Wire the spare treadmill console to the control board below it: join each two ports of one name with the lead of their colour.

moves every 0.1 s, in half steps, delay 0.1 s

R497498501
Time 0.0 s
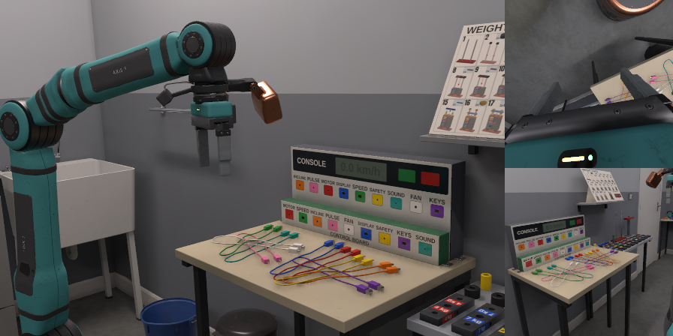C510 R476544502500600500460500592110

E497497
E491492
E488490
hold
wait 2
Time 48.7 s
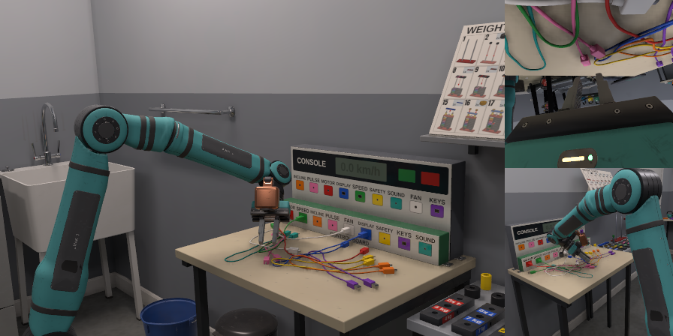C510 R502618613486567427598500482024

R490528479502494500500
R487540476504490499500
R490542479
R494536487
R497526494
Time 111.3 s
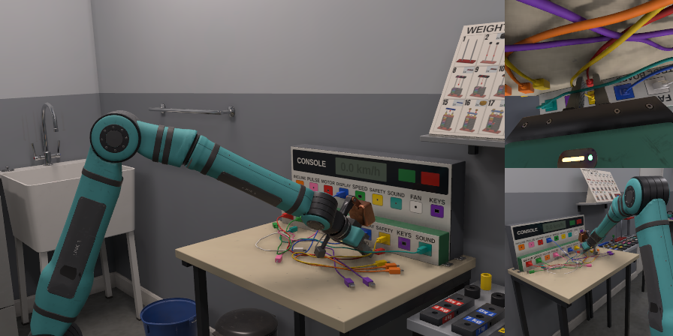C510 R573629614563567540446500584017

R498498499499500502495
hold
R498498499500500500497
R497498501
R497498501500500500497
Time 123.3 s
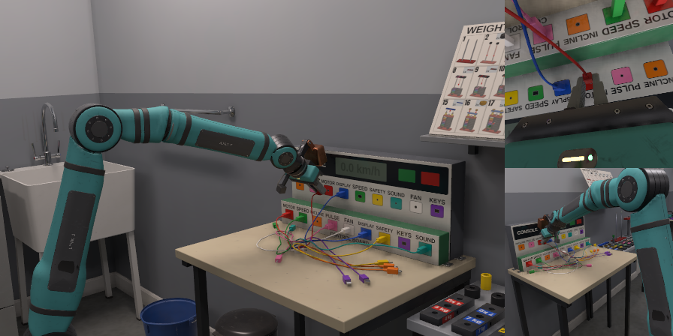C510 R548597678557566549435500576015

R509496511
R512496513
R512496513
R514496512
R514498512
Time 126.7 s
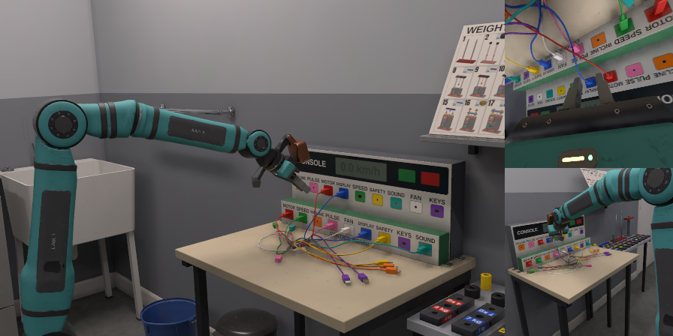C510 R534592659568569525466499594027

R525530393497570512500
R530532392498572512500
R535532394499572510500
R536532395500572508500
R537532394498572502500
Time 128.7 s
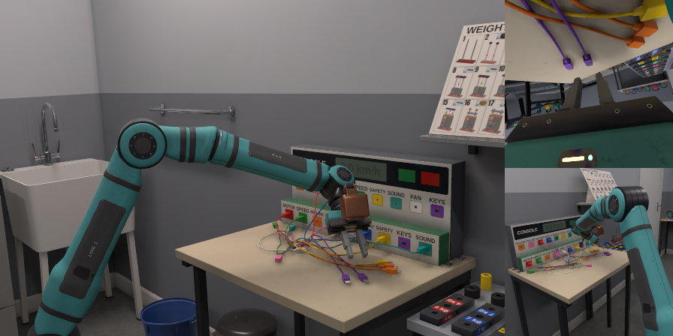C510 R559618576511567427599500515027

hold
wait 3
R498496502
R497496504
hold
R498496502
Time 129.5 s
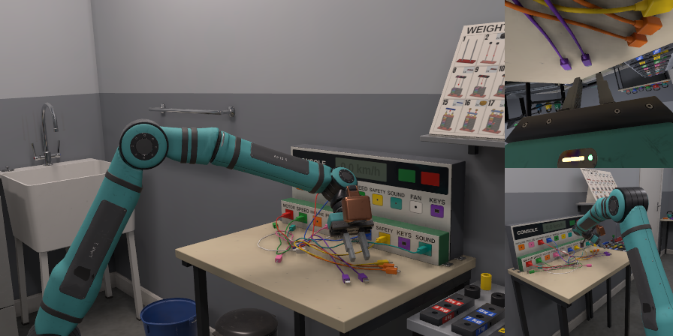C510 R560619574511567426599500515027

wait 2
R499504496
R500512490502498500500
R503528482502494500500
R503540478504490501500
R503544482
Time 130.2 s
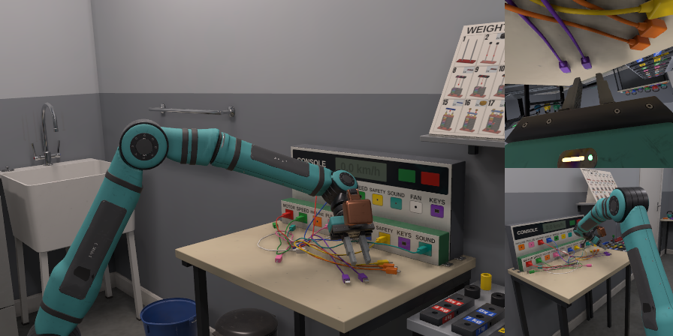C510 R560622572512568427599500517027

R502538488
R499526496
R498516500
R498506500
hold
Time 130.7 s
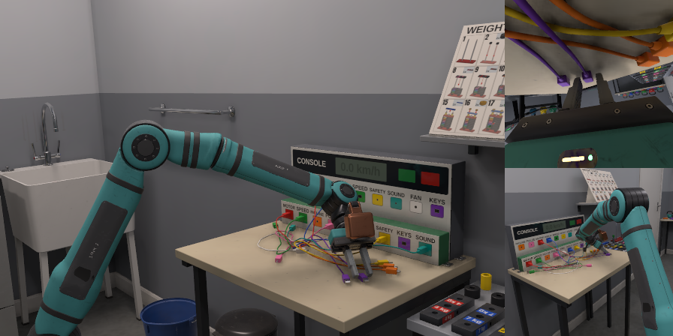C510 R561629570514568428598500519027

hold
R498498502500500500473
hold
hold
R498496500
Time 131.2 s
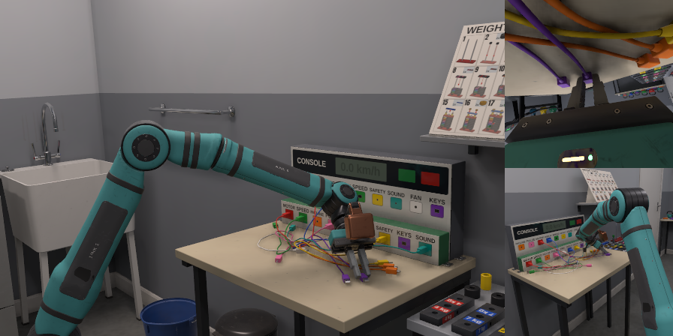C510 R561629570514568428598500519015

R498488500
R498476500
R498462502
R498452502
R498456502
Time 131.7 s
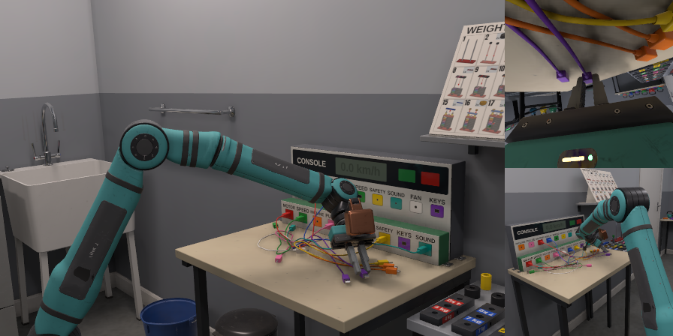C510 R561625570514568428598500519015

R498470500
hold
hold
hold
R503490507500496500500
R510484512500492500500
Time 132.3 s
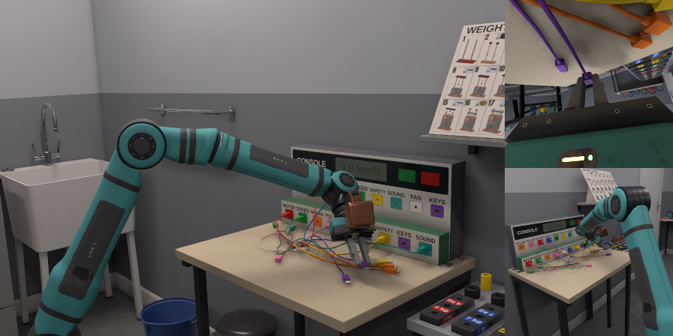C510 R561621570514568428598500519015

R520474520500478500500
R527470526502462500500
R530470530506446501500
R532472533508436502500
R532474532511430504500
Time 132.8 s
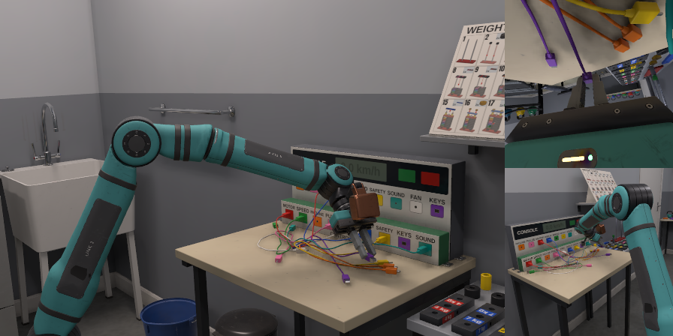C510 R566617575529570435591501541015

R532476534511426505500
R529478536512426508500
R529480537509424508500
R529482538507424507500
R529486540505424503500
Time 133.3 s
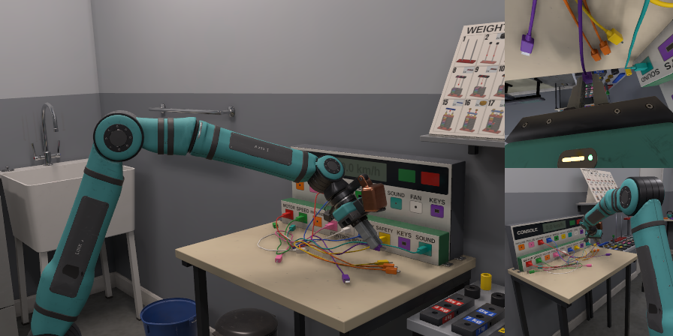C510 R573613582552576462558501582015

R530492540503426501500
R528496540501428497500
R526500537500432494500
R524504533502436491500
R521504531503440490500
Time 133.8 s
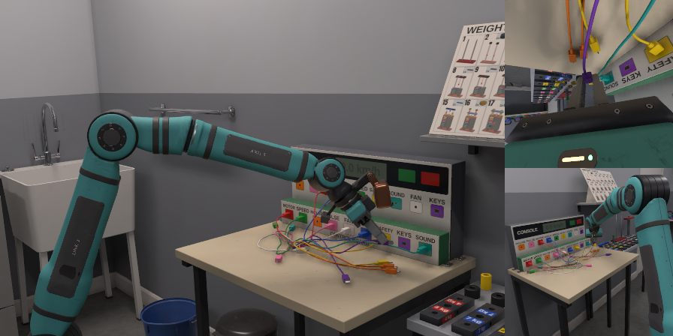C510 R579612590564577493509501600015

R519506527501444488500
R517506527502448488500
R515508526503450488500
R515510525504448491500
R515514527505444491500
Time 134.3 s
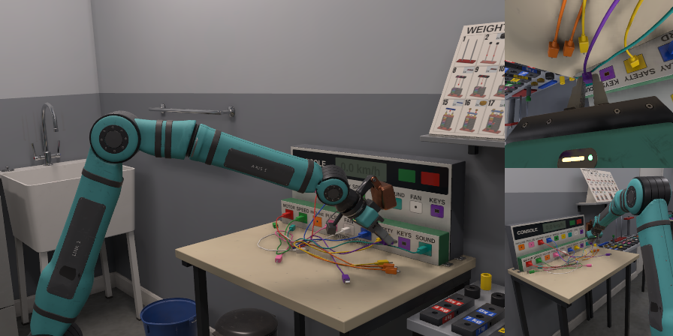C510 R583615596567572521470500596015

R518520532505442491500
R522526534503444493500
R526526535502458497500
R527518532501476498500
R520508523
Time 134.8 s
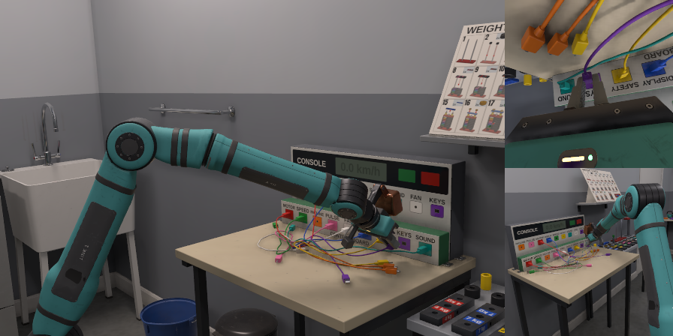C510 R588620602557568545438500578015

R511502514
R505498507
hold
hold
hold
R505498507500498500500
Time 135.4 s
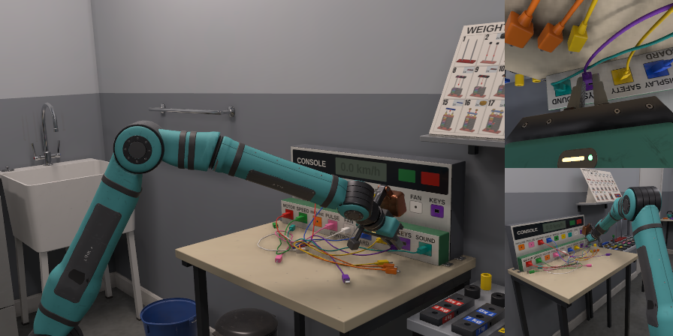C510 R591621605556568547436500577015

R510498513
R513498516
R514496514
R514496514
R516498516501498498500
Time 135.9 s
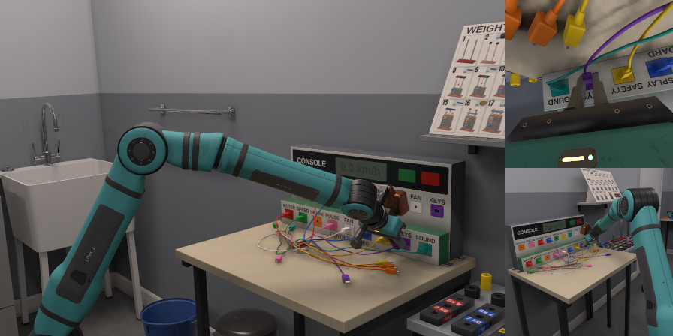C510 R593621607556568547436500577015

R519500518503498497500
R520502520504500495500
R517502517
hold
R503500505500500497500
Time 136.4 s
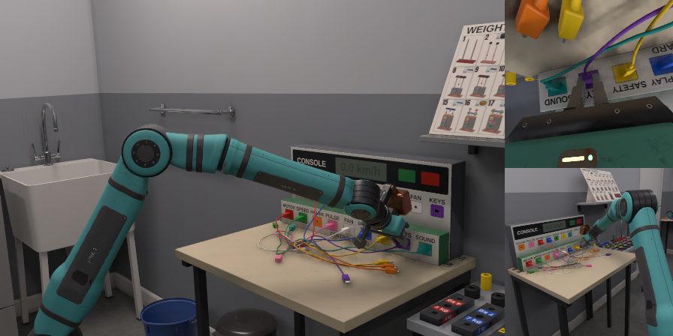C510 R596621609556567548435499576015

R496498499498500499500
R496498499497500500500
R496498499
hold
hold
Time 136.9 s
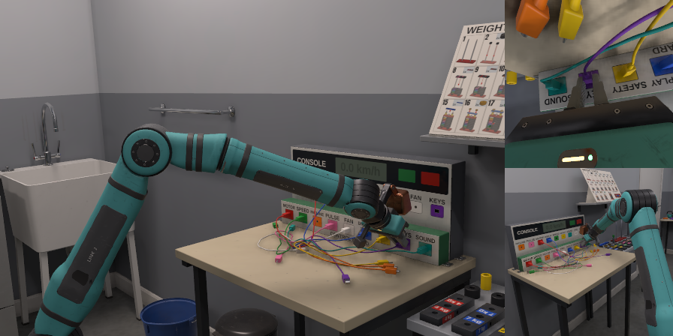C510 R596621609556568547436500577015

hold
R496498502502498501512
hold
hold
hold
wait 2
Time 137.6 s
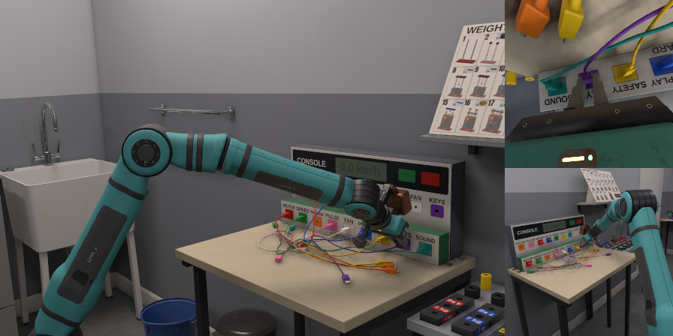C510 R596621609556568548435500576025

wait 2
R494490498
R491482495
R482468487498506499500
R471454478498516499500
R461454469500534500500
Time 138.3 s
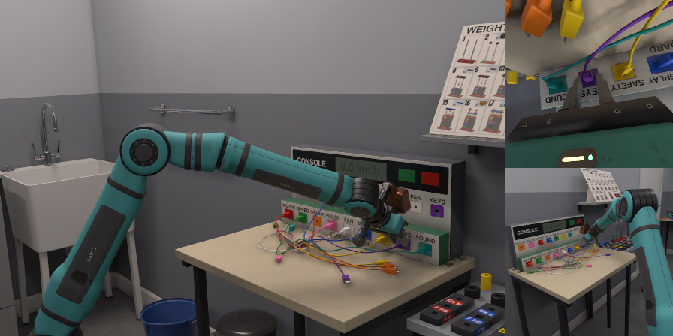C510 R594619608556568547436500576027

R452468464500550500500
R450490464500560500500
R450506467499560497500
R456512472499554497500
R461514479499548497500
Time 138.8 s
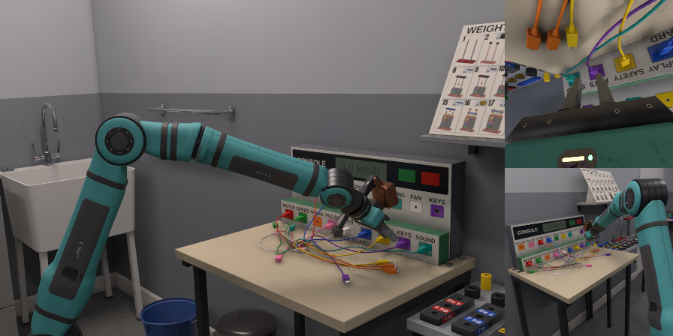C510 R585614600568568527464500593027

R466512481501540498500
R467510484500532498500
R470508485500524500500
R473508487500516500500
R481506492
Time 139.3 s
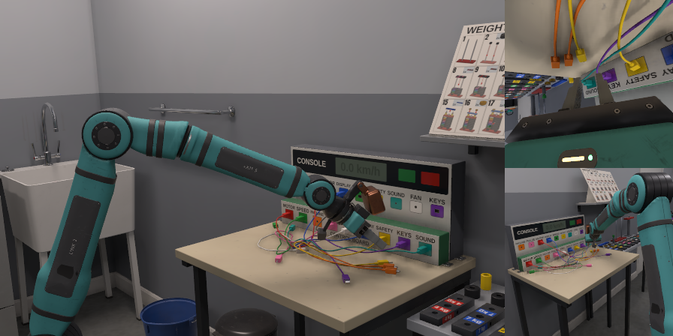C510 R578617596574567507491500600027

hold
R494498500
R496498500
hold
hold
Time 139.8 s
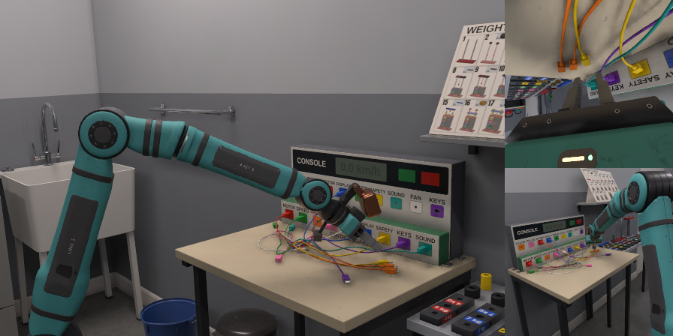C510 R576619595574567504495500600027

R506502500500500500493
R516510501
R530524503500498502500
R538534504498496502500
R532540504
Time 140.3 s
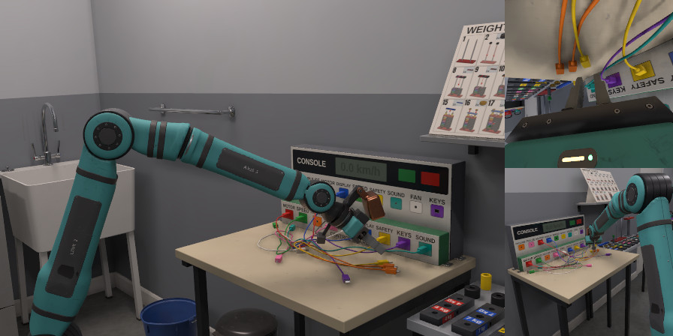C510 R579621595574568504495500600020

R520538501
R508526501
R502516502
R498506506
R495504510
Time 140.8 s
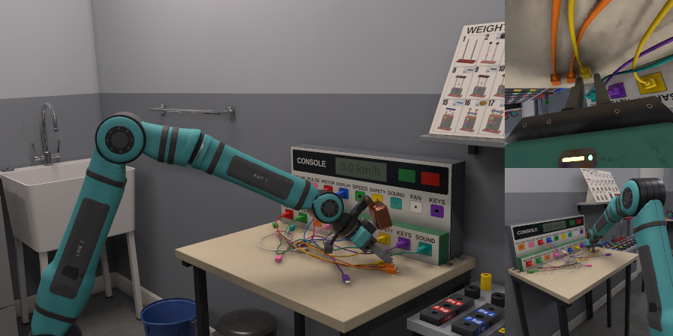C510 R583628596573568505493500600020

R485500509
R475500508
R472498504
R476498502
hold
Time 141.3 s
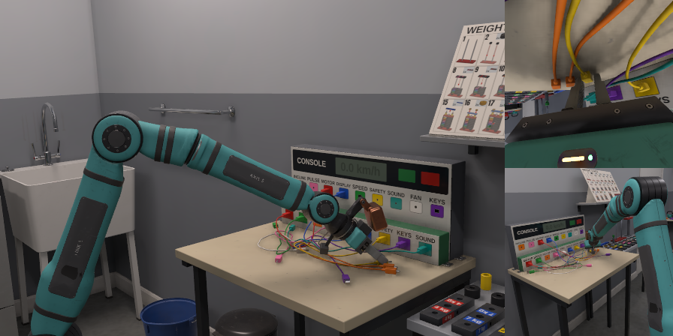C510 R580629597573568505493500600020

hold
R496498500
R496496500500500500480
hold
hold
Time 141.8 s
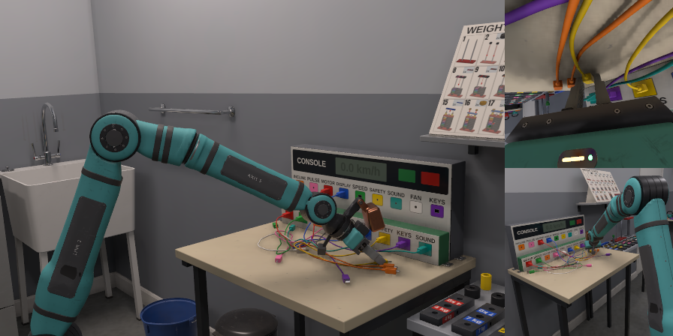C510 R579629597573568505493500600015

hold
R498494502
R498482502
R498468502
R498456500
R498452500
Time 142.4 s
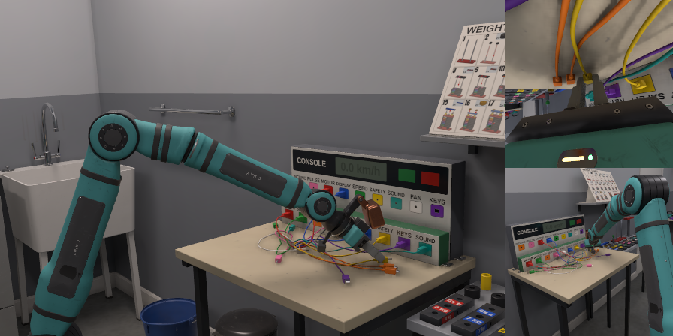C510 R579626597573568505493500600015

R498462500
hold
hold
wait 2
R493490508
R491478517500496500500
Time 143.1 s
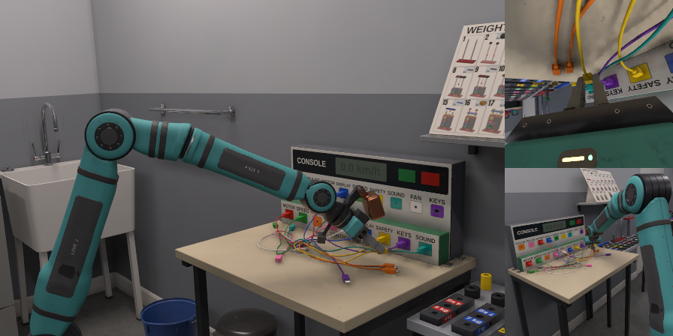C510 R579621597573568505493500600015

R484460533500490500500
R477444548500482500500
R468430564502470498500
R463420576502458498500
R457416590502448498500
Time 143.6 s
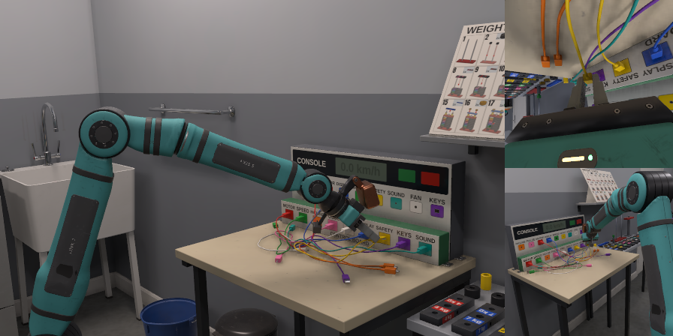C510 R575613604572568511485500599015

R457416603500444498500
R475428611501442498500
R498444613503446499500
R528470601503454499500
R548486584503466499500
